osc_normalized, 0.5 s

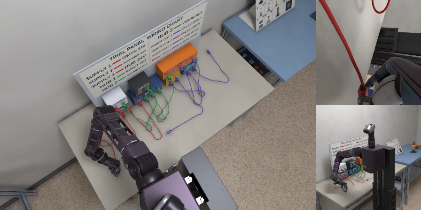R 222 -260 47, 26 70 -67, -94 34 0, 3, tips 13 27 104, 14 49 105, 6 37 53, -8 35 48, -18 34 43. Base. Camera 62 -43 1322, -17 -34 -92, -88 47 -1

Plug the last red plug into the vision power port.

[-0.024, 0.192, 0.278, 0.019, -0.006, 0.017, 1.00, 0.007, 0.003, 0.003, 0.000, 0.000, 0.000, 0.000, 0.000, 0.000, -0.003, 0.006, -0.007, -0.002, 0.008, -0.007, 0.000, 0.000, 0.000]
